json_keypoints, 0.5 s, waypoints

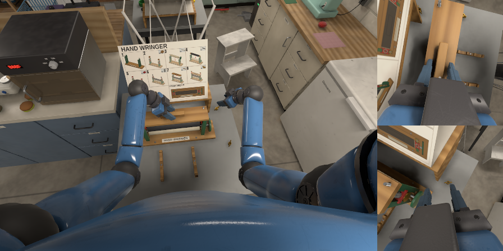R 611 -255 205, 52 29 -81, 62 -78 11, 49. L 544 21 229, 0 -50 -87, -100 0 0, 39. Base. Head -7 62. Camera 95 -8 930, 47 -6 -88, -12 -99 0
{"right": {"points": [548.9, -289.6, 301.6, 589.6, -227.9, 201.0, 632.1, -281.5, 208.9]}, "left": {"points": [543.4, 80.4, 332.9, 513.9, 20.6, 228.8, 573.3, 20.7, 228.9]}, "base": [0.0, 0.0, 0.000], "head": [-0.120, 1.077]}

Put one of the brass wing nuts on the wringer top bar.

{"right": {"points": [564.2, -280.6, 297.7, 603.3, -239.8, 186.3, 656.4, -273.9, 213.7]}, "left": {"points": [545.4, 123.3, 371.7, 526.4, 68.1, 262.7, 585.6, 69.6, 267.9]}, "base": [-0.2, -0.1, 0.000]}
